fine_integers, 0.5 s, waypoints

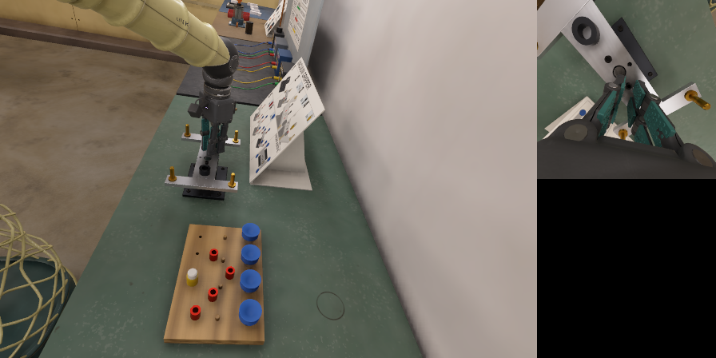R 775 72 957, -1 0 -100, -52 86 0, 16. Camera 762 -584 1390, 21 75 -62, 98 -13 17
77459,7161,95657,8416,-30154,19,1583

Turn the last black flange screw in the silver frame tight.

76176,7765,95579,23407,-20755,-79,1583
